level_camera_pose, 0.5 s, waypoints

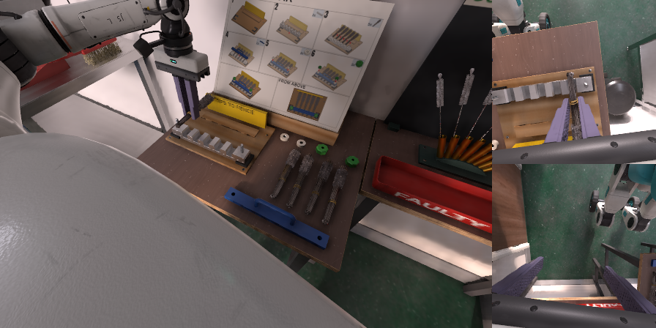R 432 230 -83, 0 100 0, -79 0 62, 128. L -158 376 485, -3 100 -6, -88 0 48, 18. Base. Head 38 52. Camera 454, 0 78 62, 100 0 0
R608557229500600500421500562128 L461594371497600494412500548018 B500500500 E500500

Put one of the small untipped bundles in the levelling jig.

L461599371497600495412500548000
